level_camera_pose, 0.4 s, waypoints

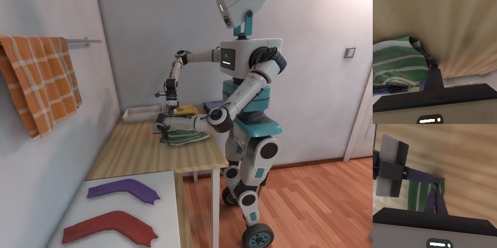R -121 480 1070, -8 97 -23, -25 21 95, 4. L -157 524 1057, -9 67 74, -99 0 -11, 0. Base. Camera 1322, -2 40 92, 100 6 0
R470620517492597477475521595004 L461631514491567574401500489000 B500500500

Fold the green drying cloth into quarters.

R467619517494596474472524593000 L461632514492568573401500489000
